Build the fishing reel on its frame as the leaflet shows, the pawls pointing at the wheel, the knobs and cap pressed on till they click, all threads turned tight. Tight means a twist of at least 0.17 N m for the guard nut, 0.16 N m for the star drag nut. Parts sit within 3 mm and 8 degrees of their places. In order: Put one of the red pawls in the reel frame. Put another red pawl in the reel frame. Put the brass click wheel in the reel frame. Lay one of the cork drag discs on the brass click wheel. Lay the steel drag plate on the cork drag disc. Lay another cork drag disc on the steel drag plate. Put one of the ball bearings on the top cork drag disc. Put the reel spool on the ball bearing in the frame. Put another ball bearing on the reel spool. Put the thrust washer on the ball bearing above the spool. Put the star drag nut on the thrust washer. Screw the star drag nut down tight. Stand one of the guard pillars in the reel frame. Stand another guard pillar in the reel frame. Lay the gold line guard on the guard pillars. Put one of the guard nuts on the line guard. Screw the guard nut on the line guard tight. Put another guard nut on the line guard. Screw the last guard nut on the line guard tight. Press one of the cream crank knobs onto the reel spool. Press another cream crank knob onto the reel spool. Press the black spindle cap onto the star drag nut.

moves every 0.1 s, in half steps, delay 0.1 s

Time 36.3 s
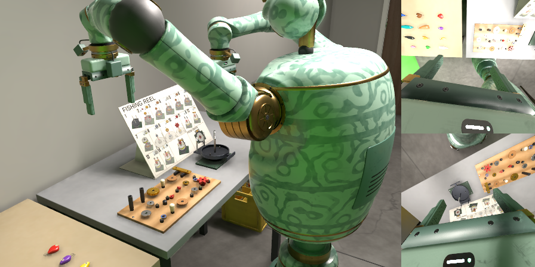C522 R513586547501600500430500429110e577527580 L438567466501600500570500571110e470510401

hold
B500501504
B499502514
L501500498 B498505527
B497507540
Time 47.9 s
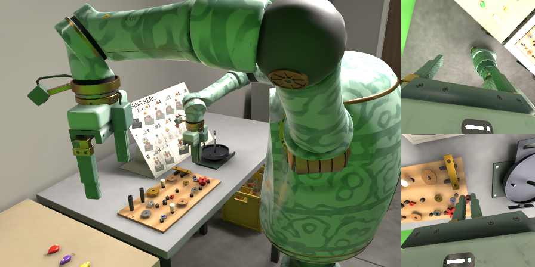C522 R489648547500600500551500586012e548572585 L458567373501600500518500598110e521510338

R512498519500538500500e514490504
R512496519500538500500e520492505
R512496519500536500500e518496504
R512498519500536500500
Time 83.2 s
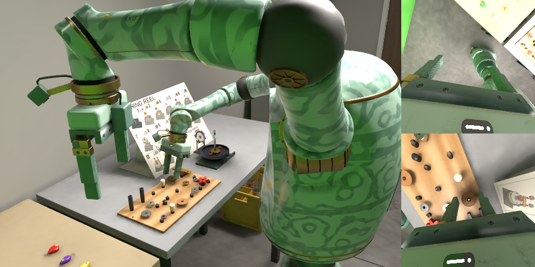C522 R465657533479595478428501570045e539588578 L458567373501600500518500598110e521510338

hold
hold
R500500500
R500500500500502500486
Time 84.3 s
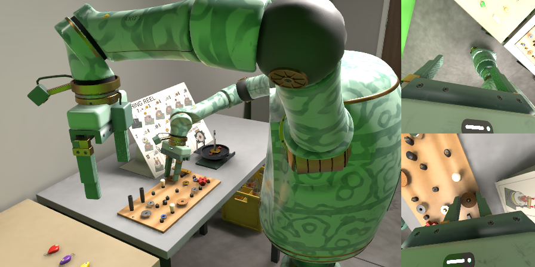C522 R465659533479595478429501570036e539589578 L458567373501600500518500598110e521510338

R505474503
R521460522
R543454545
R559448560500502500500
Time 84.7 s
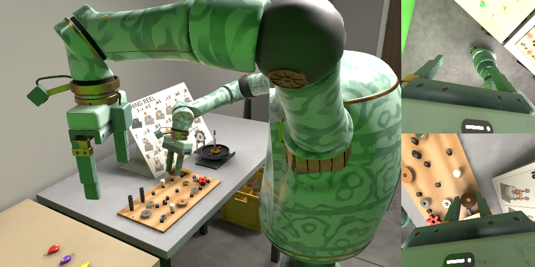C522 R468653537479595478429500570036e542586580 L458567373501600500518500598110e521510338

R568446570500504500500
R570446573
R570446573498502499500
R570446573499504497500
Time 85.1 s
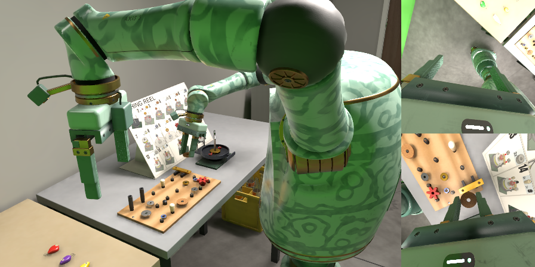C522 R482642551478595479431500572036e559575586 L458567373501600500518500598110e521510338

R570446573
R570446573500502500500
R570448573500504500500
R566454569e572456486
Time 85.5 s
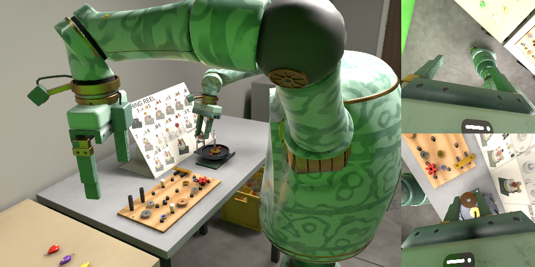C522 R496630567477595479432500574036e577562587 L458567373501600500518500598110e521510338

R558464562e559470484
R537492539
R515516514
R502518501501502498500
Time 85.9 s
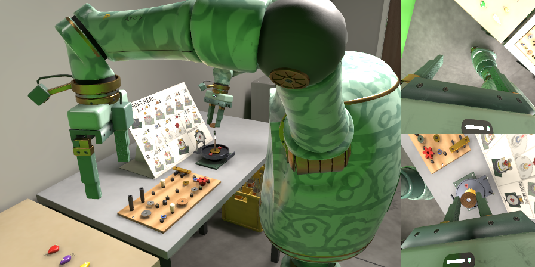C522 R506626577477595479433500574036e589555584 L458566373501600500518500598110e521510338

hold
R500500500
hold
R500500500
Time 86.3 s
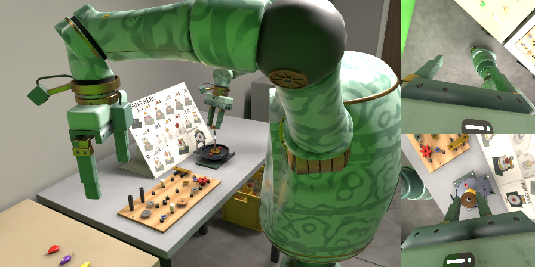C522 R506627577478595480434500575036e589555585 L458567373501600500518500598110e521510338

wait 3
R502508501
R502514501
R502516501
R500512500
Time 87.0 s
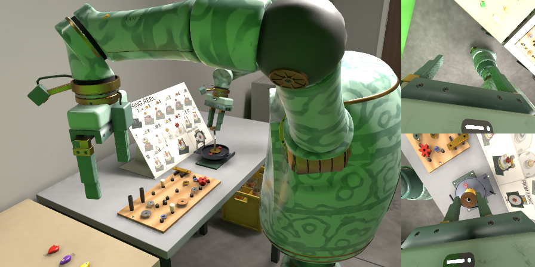C522 R506629577478595480434500575036e588556585 L458567373501600500518500598110e521510338

R500510500
R503508499
hold
R500504500
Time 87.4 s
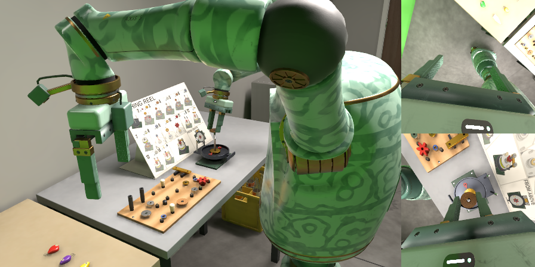C522 R506631577478595480434500575036e588556585 L458567373501600500518500598110e521510338

R500500500
hold
hold
hold
R500514500
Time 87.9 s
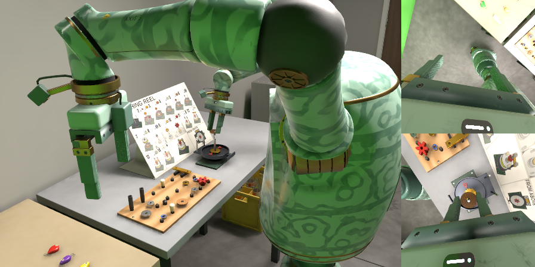C522 R506632578478595480434500575036e588556585 L458567373501600500518500598110e521510338

R500530500
R500540500
R500544500
R502546501
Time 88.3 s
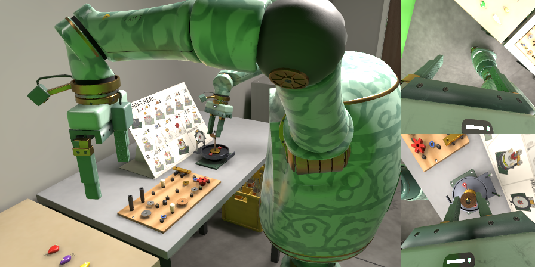C522 R506637578478595480434501575036e586557585 L458567373501600500518500598110e521510338

R503546499
R501546498
R502544501
R500532500
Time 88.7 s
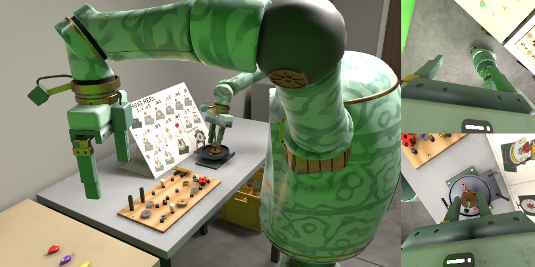C522 R507647577478595480434501575036e583560586 L458567373501600500518500598110e521510338

R500520500
R500508500
hold
hold
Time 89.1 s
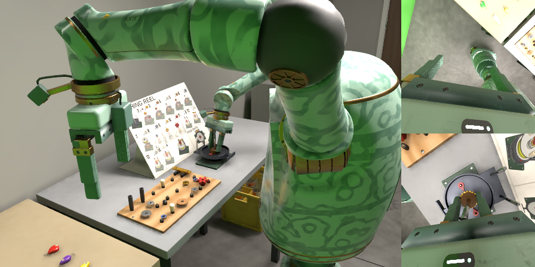C522 R506652578478595480434500575036e581562587 L458567373501600500518500598110e521510338

R500500500500500500510
R500500500500500500507
hold
hold
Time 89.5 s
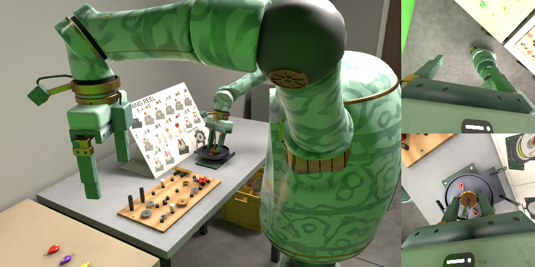C522 R506652578478595480434500575043e581562587 L458567373501600500518500598110e521510338

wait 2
R501478498
R501454498
R500422500
R500400500
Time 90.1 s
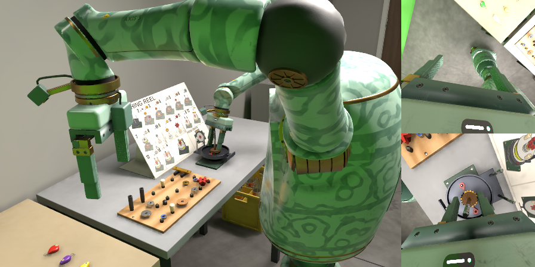C522 R506648577478595480434500575043e583560586 L458567373501600500518500598110e521510338

R501390498
R498392492e521484492
R480420464501498498500e497502501
R461458437503498495497e465520511
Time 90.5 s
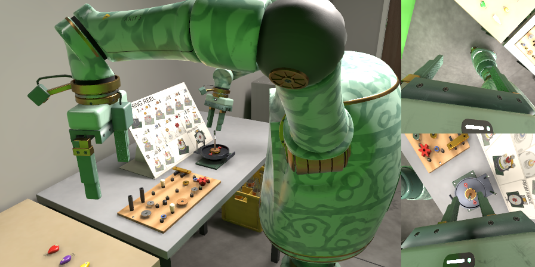C522 R506626577478595480434500575043e589555584 L458567373501600500518500598110e521510338

R450496418504498493500e436536517
R445522410506498494500
R444534407506498494500
R447534407506498494500
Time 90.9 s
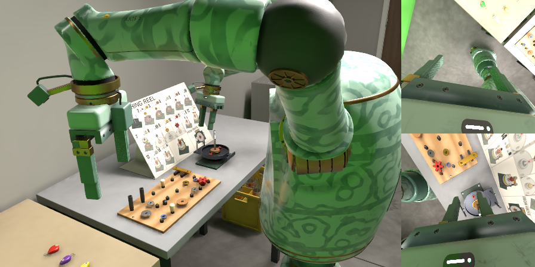C522 R497623561482597483433500574040e577561587 L458567373501600500518500598110e521510338

R447534407506498494500
R446534408505498496500e393552484
R446534408505498496500
R445532410505498496500
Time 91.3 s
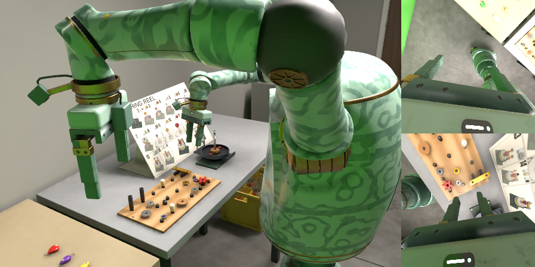C522 R485630542487598487432500573040e555574586 L458567373501600500518500598110e521510338

R446534408506498494500
R446534408506498494500
R448532409506498494500
R446532408505498496500
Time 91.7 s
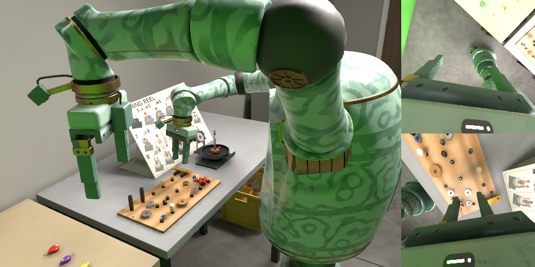C522 R474638522491599491431500572040e532583577 L458567373501600500518500598110e521510338

R446534408505498496500
R448534409505498496500
R448532409506498494500
R448532409506498494500
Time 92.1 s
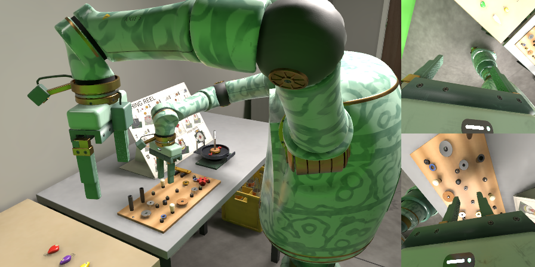C522 R463645503496600495430500571040e513588560 L458567373501600500518500598110e521510338

R449530415505498496500
R455528423504498498500
R470522446501500498500
R483518471500500500500
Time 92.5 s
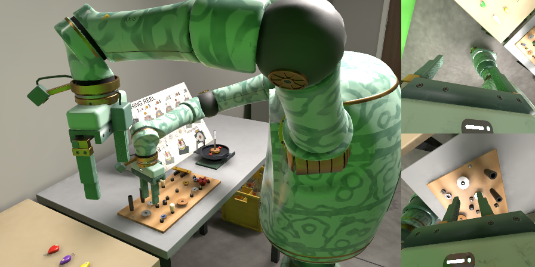C522 R452652485500600500429500570040e500590539 L458567373501600500518500598110e521510338

R494510491
R498504499
R500500500500500500500
hold
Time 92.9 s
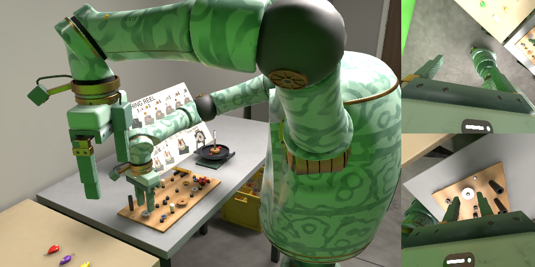C522 R450654481500600500429500570040e499591534 L458567373501600500518500598110e521510338

R502498501
hold
hold
hold
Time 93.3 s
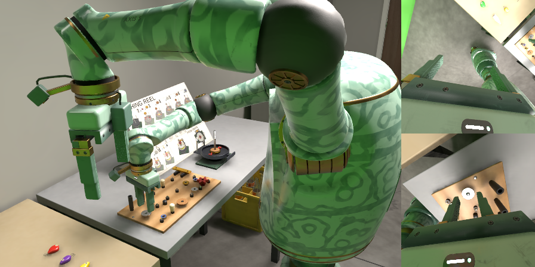C522 R450654481500600500429500570040e498591534 L458567373501600500518500598110e521510338

R500514500
R499526502
R501526503
R502518501
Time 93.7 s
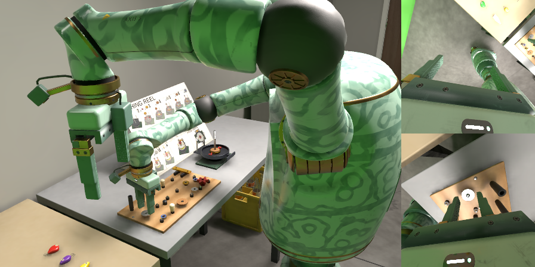C522 R450657481501600500429500570040e499592534 L458567373501600500518500598110e521510338

hold
hold
R500500500
R500500500500500500485
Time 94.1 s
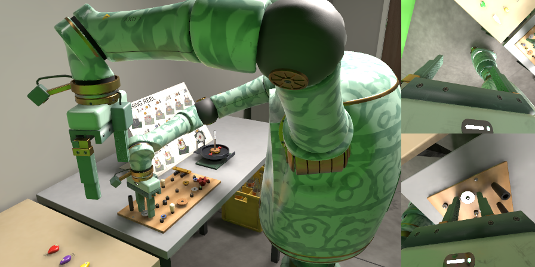C522 R450659481501600500429500570040e499594533 L458567373501600500518500598110e521510338

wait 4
R500498500500500500490
hold
hold
hold
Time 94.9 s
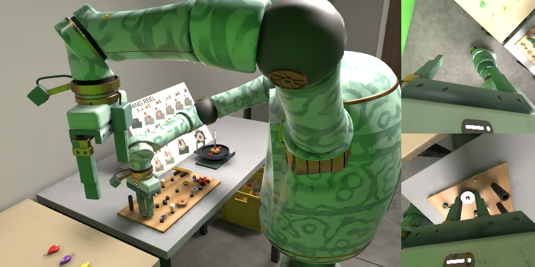C522 R450659481501600500429500570030e499594533 L458567373501600500518500598110e521510338

R502488501
R504478505
R516472524
R530470547
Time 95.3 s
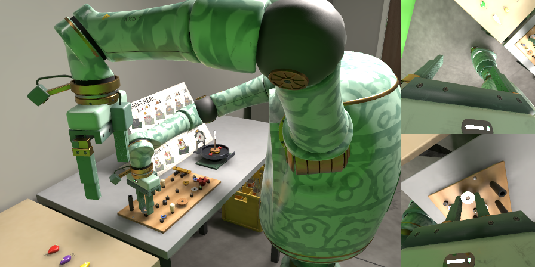C522 R450657482500600500429500570030e499592534 L458567373501600500518500598110e521510338

R542468570500502500500
R549468584
R553470589
R554470587499502497500
